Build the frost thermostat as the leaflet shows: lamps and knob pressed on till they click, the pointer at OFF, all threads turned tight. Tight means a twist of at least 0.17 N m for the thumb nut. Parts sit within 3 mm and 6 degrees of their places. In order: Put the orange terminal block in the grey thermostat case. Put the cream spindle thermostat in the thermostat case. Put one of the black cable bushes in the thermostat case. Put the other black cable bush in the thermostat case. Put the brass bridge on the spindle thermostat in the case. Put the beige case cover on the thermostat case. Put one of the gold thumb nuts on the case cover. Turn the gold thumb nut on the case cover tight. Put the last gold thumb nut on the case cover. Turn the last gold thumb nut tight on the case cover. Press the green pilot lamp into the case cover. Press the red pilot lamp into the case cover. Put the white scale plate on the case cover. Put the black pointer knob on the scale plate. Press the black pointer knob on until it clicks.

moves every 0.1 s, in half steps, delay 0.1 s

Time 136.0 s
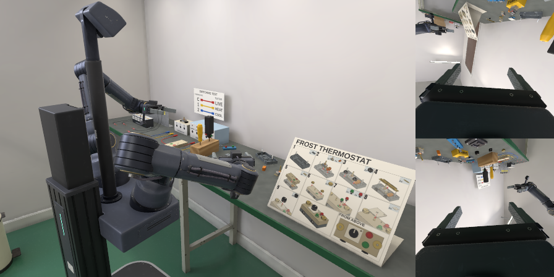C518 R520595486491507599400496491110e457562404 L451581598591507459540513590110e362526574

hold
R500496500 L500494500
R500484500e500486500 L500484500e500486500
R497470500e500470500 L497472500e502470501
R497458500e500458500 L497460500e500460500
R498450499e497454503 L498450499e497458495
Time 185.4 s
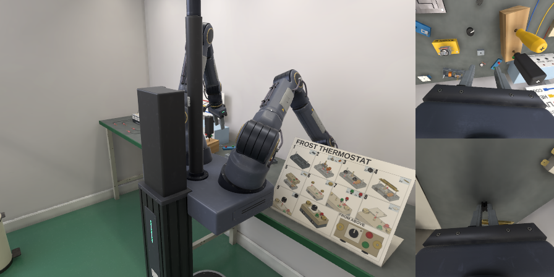C518 R644652513536591480550500587012e577534518 L517604610516594530445483582045e492489544

R492436502500510500500
R482428508500522500500
R464442519500544500500e450486515
R448464528500564500500e446514534
R439480534500574500500e453528538
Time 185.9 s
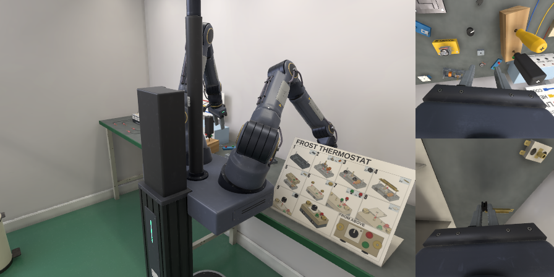C518 R638637516530591472570500572012e566528520 L516604610516594530445483582045e492489544

R439488534500576500500e469532531
R437490533501576503500e480530523
R436488535501576503500
R437488538500574500500
R438490541500576500500
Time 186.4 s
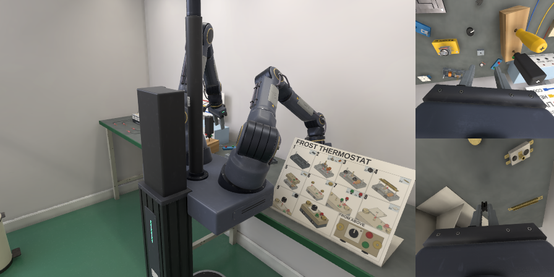C518 R621633527504591460600500508012e560535526 L516604611516594530445483582045e492489544

R439490546500578500500
R445490549502576501500e502518508
R446490555502574501500
R447490562502576501500
R451492566502576501500
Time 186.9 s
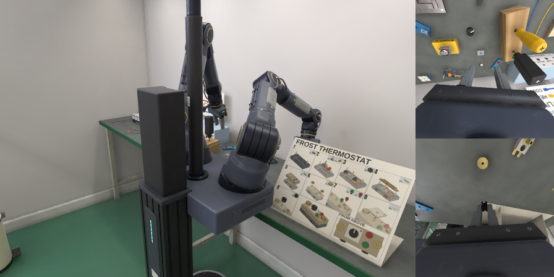C518 R605630541476591467580500440012e560538527 L516604611516594530445483582045e492489544

R455492571502576501500e502512504
R458492578500576500500e499514506
R460492583500576500500e499510506
R463492585502576501500e493504505
R465494586502576501500e485504506
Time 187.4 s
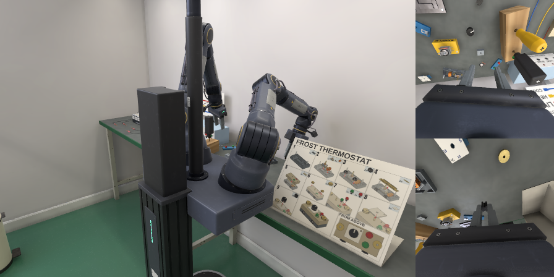C518 R594628563460591491520500402012e558540529 L516604611516594530445483582045e492489544

R465496586500576500500e476502505
R464498588501578498500e468500507
R465498586503578499500e459498507
R465500582503576499500e453504510
R465502581500578500500
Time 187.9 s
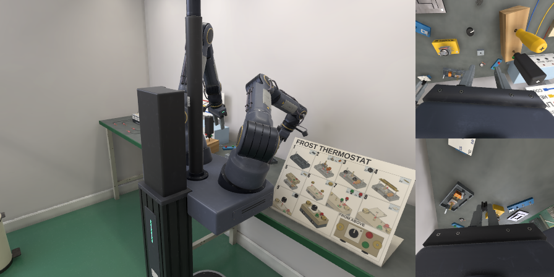C518 R584628587464591520451500413012e549541531 L516604611516594530445483582045e492489544

R467506578500576500500
R475518560501570498500
R485530540503566499500e448524510
R494534519502550501500
R502526505500532500500
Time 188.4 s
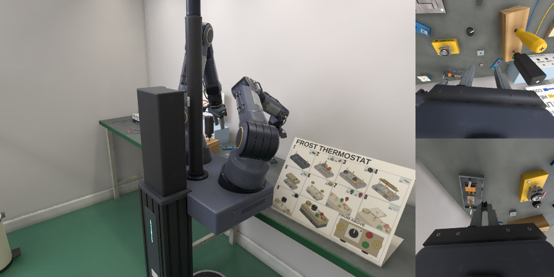C518 R577633604484591538408500462012e535546533 L516604611516594530445483582045e492489544

R503512499500516500500
hold
hold
R499498497
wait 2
R500498496
hold
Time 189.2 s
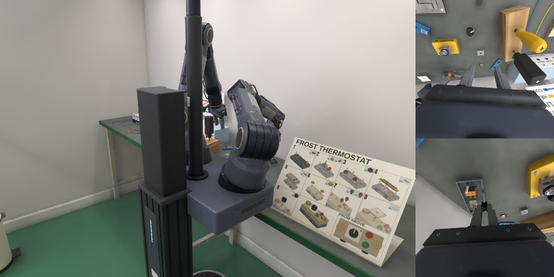C518 R578636605488591539404500472012e534547533 L516604611516594530445483582045e492489544

hold
hold
R502516497
R505534496
R505544496
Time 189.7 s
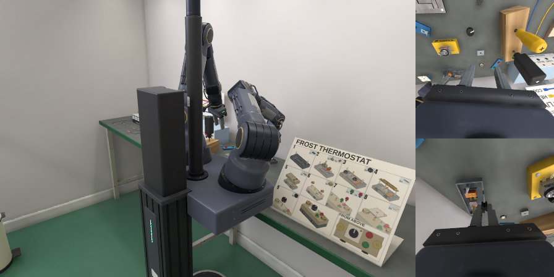C518 R578640605488591539404500471012e535548534 L516604611516594530445483582045e492489544

R502544497
R499530497501500498500e501526507
R499516497
R499506497
R501502498
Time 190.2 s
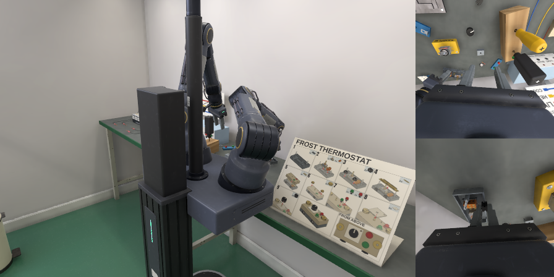C518 R578647604489591539404501471012e536553535 L516604611516594530445483582045e492489544

R501504498
R499504497
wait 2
R499498497
R499492497
hold
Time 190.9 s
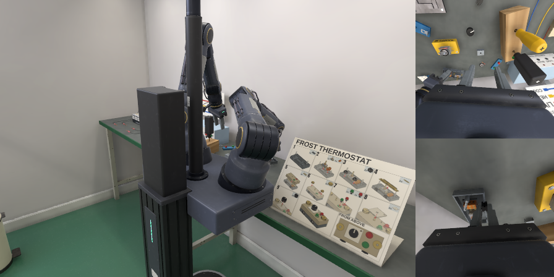C518 R578647605489591539404501471012e536553535 L516604611516594530445483582045e492489544

R499496497
R499502497
R501502498
R501502498
R500504496
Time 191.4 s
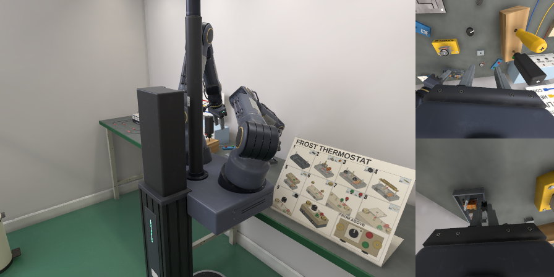C518 R579648605489591539404501471012e537554535 L516604611516594530445483582045e492489544

hold
hold
R499498497
R499492497
hold
R499498497
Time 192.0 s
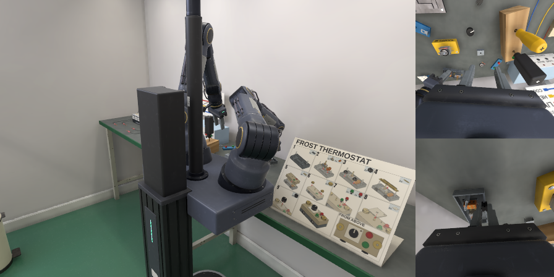C518 R579647605489591539404501471012e536553535 L516604611516594530445483582045e492489544

hold
R499502497
R499502497
R499504497
hold
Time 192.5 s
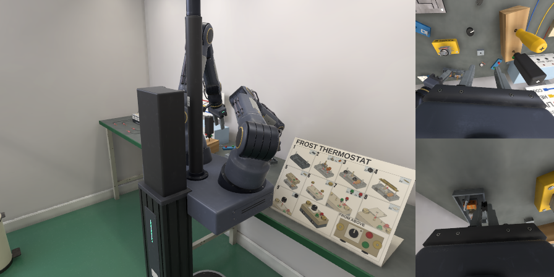C518 R578648605489591539404501471012e537553535 L516604611516594530445483582045e492489544

hold
R501498498
R501492498
hold
R499496497
R500502496
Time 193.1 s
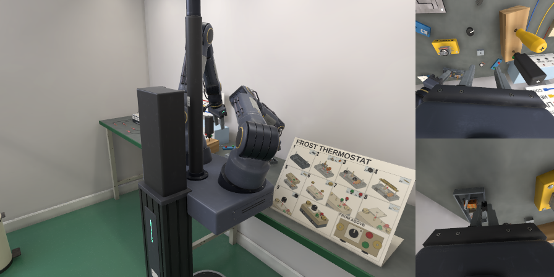C518 R579647605489591539404501471012e537553535 L516604611516594530445483582045e492489544

hold
R499504497
R499504497
R499502497
hold
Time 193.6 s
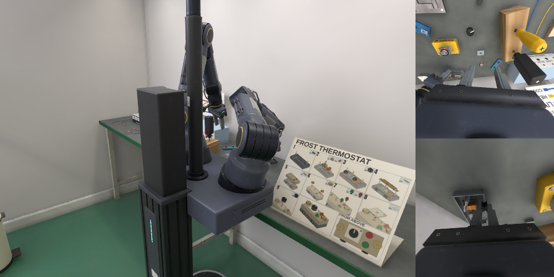C518 R579648604489591539404500471012e537553535 L516604611516594530445483582045e492489544

hold
R499506497
R499512497
R501512498
R500508500
hold
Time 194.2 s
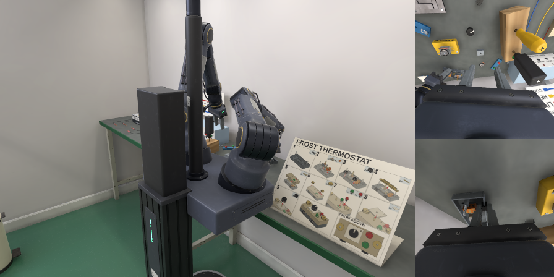C518 R579651604489591539404500471012e538555535 L516604611516594530445483582045e492489544

R499500497
hold
hold
R501498498500500500510
R501498498500500500505
hold
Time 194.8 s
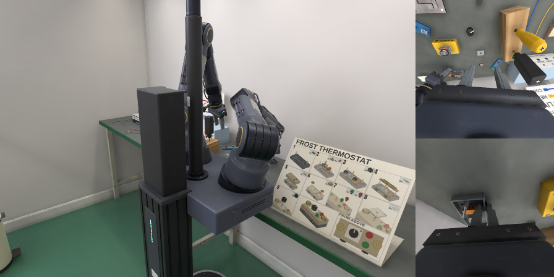C518 R579651605489591539404500471012e538555535 L516604611516594530445483582045e492489544

hold
R502494497 L499498497502502501500
R499480497 L498500496502512505500
R499460497e492484498 L495504493503524511500
R499438497e485472494 L492508491504540518500
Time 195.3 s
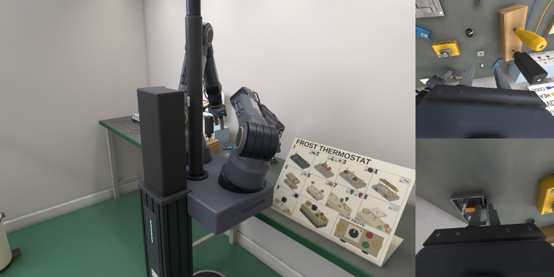C518 R579647605489591539404501471017e537553535 L516605610515594530453480586045e492489545

R501426494500498500500 L487512490504554525497
R514432483497492494500 L485514489503562527500
R530450467494484485503 L485516487503566527500
R542470455495476481500 L485516487502568529500
R547488449494474478504e500488496 L485516487500568528500
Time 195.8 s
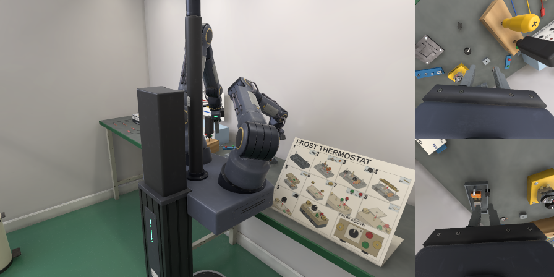C518 R584632599493593536408508461017e535543532 L512610608507596526515473595042e492490548

R551496446492474477500e501494498 L485516489499568527500
R549496445489472478500e504492498 L484514488499568527500
R552494444489472478500e508492498 L485514487497568526500
R553496443491470479503e511492497 L485516487497570526497
R552496444490470481500 L485516489495568525500
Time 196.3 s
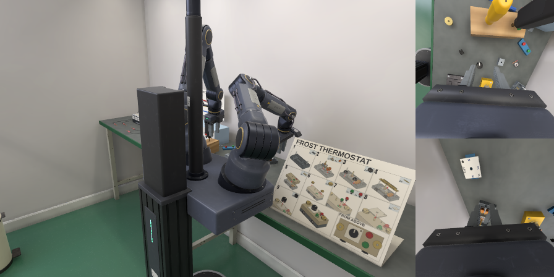C518 R598631584504596527425521437024e536540531 L508614605498597522575486565042e491491553

R553496443489470482500 L485516487492570526500
R552496444491470483500 L485514487492568523500
R553496443491468483503e523492497 L485514487492570523500
R553496443490468485500 L485514487489570524500
R554498441491468488500 L485516489487570523500
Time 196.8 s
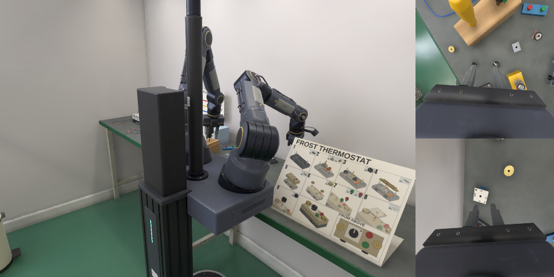C518 R613631569512597521451524416027e542537530 L504619603489598518599510503039e491493559

R554498441491468488500 L485516489488568521500
R555498439491466488503e540490490 L485516487485568522497
R554498441492466491500e543492490 L485514487484568521500
R555498439492466491500e549490486 L485514489483568518500
R555498439492466491500e550490485 L484514488483568518500
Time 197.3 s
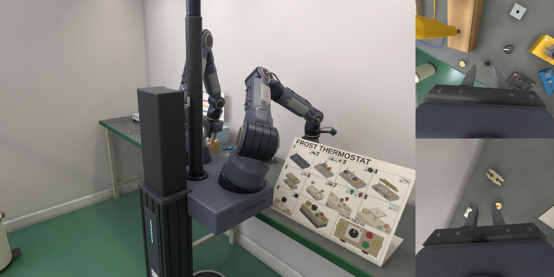C518 R628631553516597517483520404030e554533526 L500624600481597514577524440038e492496565

R555500439491466492504e551492483 L484516488480570519497
R554500441490466494500e555496480 L485516487480568519500
R553500443491464495500e555498480 L486514488478568518500
R555500439490464497500 L485516489477570517500
R552502440488466500503 L485522489478566515500
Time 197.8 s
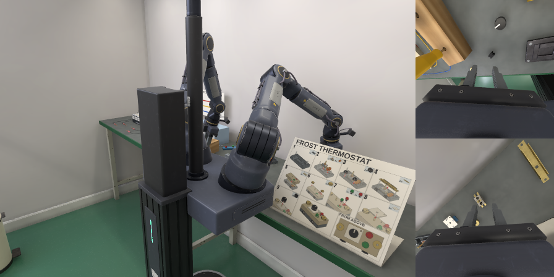C518 R644631537516598514517511402034e569531520 L496628598472595510519515403035e493499571

R550504441487466502500 L485530489476562514500
R550502441489466503500 L487536490477556512500
R549502443488466505500e555520476 L492536493487534506500
R550504441487466507503e555528476 L496532495496514502500
R549504443489466507500e558528471 L497518498
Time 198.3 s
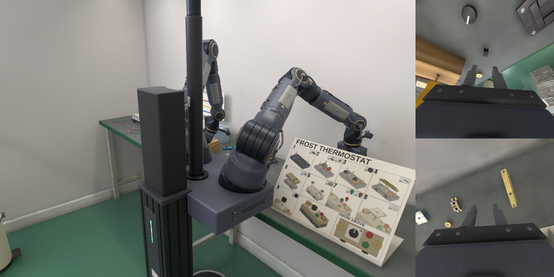C518 R658632521508599506547502412040e585535513 L493638596467594507478500402035e500506579

R546506443491468508500e557528468
R541518448491470508500e555538472
R536530456493474508500e551546476
R522534473495484504500e534540485 L501500498
R507530488
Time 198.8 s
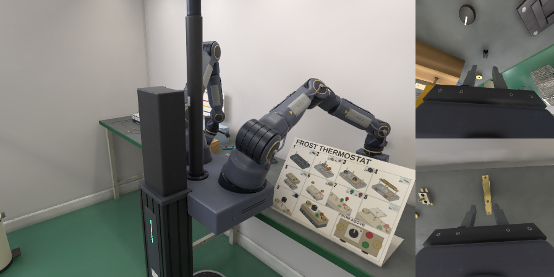C518 R668638509500600500568500427040e598544506 L493639596467594508478500402035e501507579

R502516497
hold
R497500501
hold
hold
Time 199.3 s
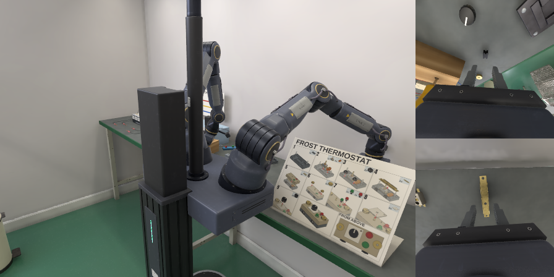C518 R668641509500600500568500427040e599546506 L493639596467594508479500402035e501507579

hold
L498516499500498500500
L497534498
L497546498
L498552499500498500500
L498544499
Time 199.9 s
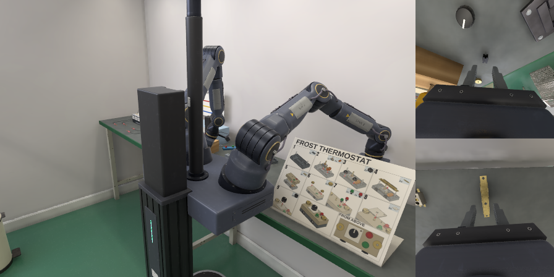C518 R669641509500600500568500427040e599546506 L493647596467594507480500402035e510515583

L498528499500500500500
L499512497
hold
hold
L498498499500500500495
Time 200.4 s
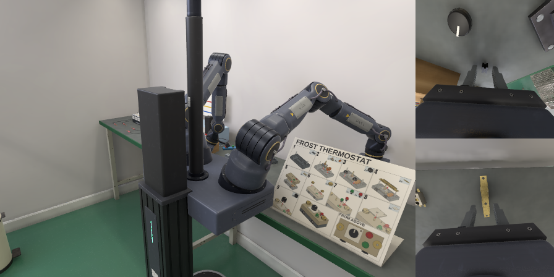C518 R668641509500600500568500427040e599546506 L493652596466594507480500402035e514519584

hold
hold
hold
L498500499500500500495
hold
L499500497500500500495
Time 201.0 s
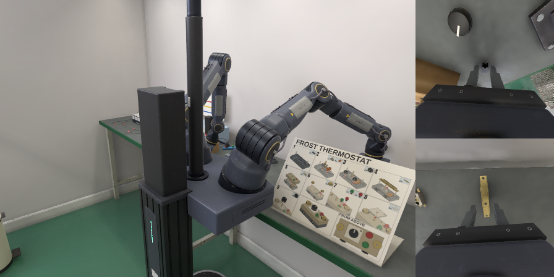C518 R668641509500600500568500427040e599546506 L493652596466594507480500402026e514519585

hold
L498498499500500500495
hold
L498500499500500500495
hold
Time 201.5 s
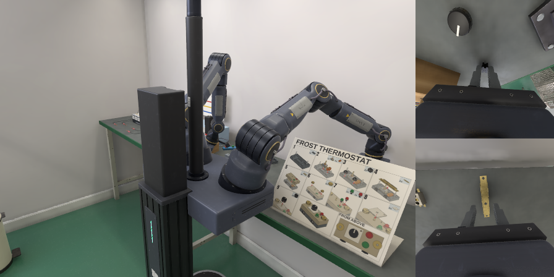C518 R668641509500600500568500427040e599546506 L493652596466594506480500402013e514519585

L499500497501500498496
hold
hold
hold
L498482499
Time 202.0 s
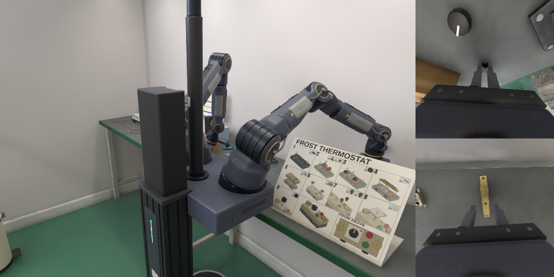C518 R668641509500600500568500427040e599546506 L493652596467594507480500402012e514519584

L500462500
L503440499500502500500
L512430502500506500500
L539436513500514500500
L566452521499524502500
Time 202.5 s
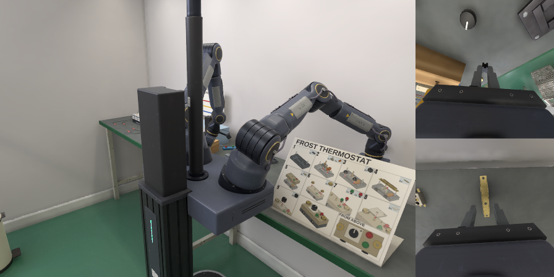C518 R668640509500600500568500427040e599546506 L497637597467594509475500403012e501506579

L585466528499532502500
L593474530500534500500
L595480531501534498500
L595486531501534498500
L595492531501536498500
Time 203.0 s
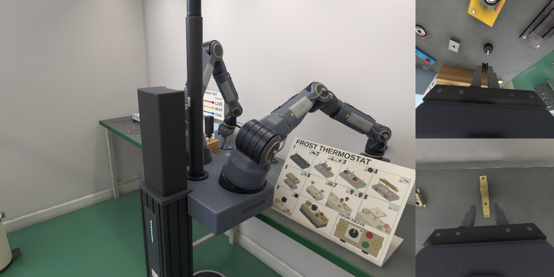C518 R668641509500600500568500427040e599546506 L522631605471594518446499416012e504507577

L597496532501536498500
L598498530501534498500
L598498530500534500500
L600496531500536500500
L600496531501536498500
